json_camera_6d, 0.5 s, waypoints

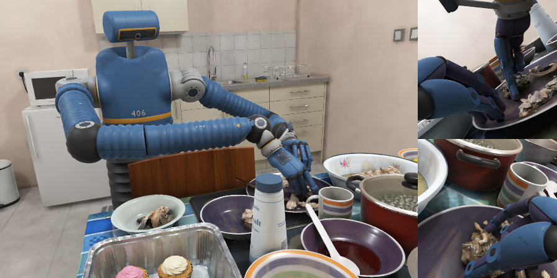R 283 157 866, 47 81 36, 30 24 -92, 48, tips 15 -3 143, 15 85 142, 7 34 75, -9 32 66. L 290 117 969, 0 88 -47, -17 46 87, 0, tips 16 -41 143, 24 -49 143, 6 -47 143, -10 -49 138. Camera 423, -5 -96 -27
{"right": {"position": [0.283, 0.157, 0.866], "rotation": [0.833, -0.537, 0.129, 0.299, 0.241, -0.923], "gripper": 0.048, "thumb": [0.015, -0.003, 0.143], "index": [0.015, 0.085, 0.142], "middle": [0.007, 0.034, 0.075], "ring": [-0.009, 0.032, 0.066]}, "left": {"position": [0.290, 0.117, 0.969], "rotation": [-0.986, -0.073, -0.148, -0.165, 0.461, 0.872], "gripper": 0.000, "thumb": [0.016, -0.041, 0.143], "index": [0.024, -0.049, 0.143], "middle": [0.006, -0.047, 0.143], "ring": [-0.010, -0.049, 0.138]}}

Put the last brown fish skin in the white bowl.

{"right": {"position": [0.281, 0.138, 0.860], "rotation": [0.834, -0.537, 0.127, 0.298, 0.244, -0.923], "gripper": 0.032, "thumb": [0.015, 0.004, 0.144], "index": [0.016, 0.075, 0.141], "middle": [0.007, 0.035, 0.068], "ring": [-0.009, 0.034, 0.060]}, "left": {"position": [0.290, 0.119, 0.969], "rotation": [-0.986, -0.075, -0.150, -0.168, 0.458, 0.873], "gripper": 0.000, "thumb": [0.015, -0.040, 0.143], "index": [0.023, -0.045, 0.142], "middle": [0.006, -0.044, 0.142], "ring": [-0.011, -0.048, 0.137]}}
